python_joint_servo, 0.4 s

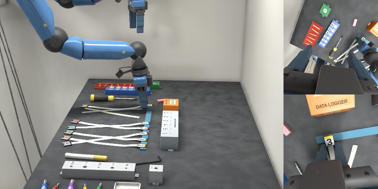R joints 7 20 66 -2 -79 15, 573 -280 35, 11 -5 -99, -37 -93 0, 23. L joints -28 48 67 0 -115 28, 609 -62 304, 0 0 -100, 0 -100 0, 94. Torso joints 831. Camera 10 -2003 716, 29 90 -33, 95 -31 0
right.servo_j([0.115, 0.342, 1.160, -0.036, -1.384, 0.266])
right.gripper.move(0.023)
left.servo_j([-0.484, 0.835, 1.165, 0.000, -2.000, 0.484])
left.gripper.move(0.094)
torso.move(0.831)

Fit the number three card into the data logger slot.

right.servo_j([0.162, 0.429, 1.056, -0.033, -1.366, 0.240])
right.gripper.move(0.000)
left.servo_j([-0.483, 0.834, 1.169, 0.000, -2.002, 0.483])
